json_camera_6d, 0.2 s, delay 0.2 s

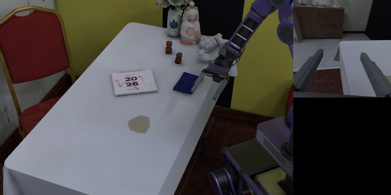R 217 -16 1694, -51 71 -49, -85 -30 44, 80. Camera 2003, -1 -79 -62
{"arm": {"position": [0.217, -0.016, 1.694], "rotation": [-0.163, -0.640, -0.751, -0.848, -0.298, 0.439], "gripper": 0.080}}

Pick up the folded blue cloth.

{"arm": {"position": [0.214, -0.051, 1.755], "rotation": [-0.272, -0.613, -0.742, -0.666, -0.436, 0.605], "gripper": 0.080}}
